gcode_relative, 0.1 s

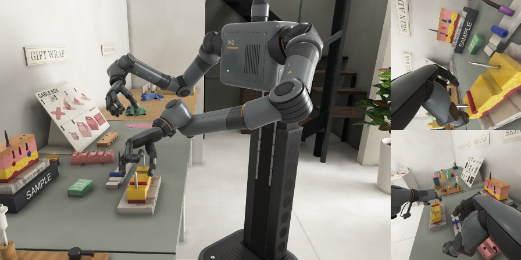R 502 -240 224, -28 66 -70, 92 39 0, 61, tips 17 8 124, 27 86 125, 6 85 125, -16 85 121. L 618 73 108, 39 48 -79, -86 49 -13, 39, tips 17 -8 124, 27 -85 125, 6 -43 75, -13 -40 67. Base. Camera 924 773 471, -57 -77 -30, -80 59 1

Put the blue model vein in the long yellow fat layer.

T2 G91 G1 X0.2 Y-19.4 Z5.3 A-2.4 B2.4 C-0.1 S39.6
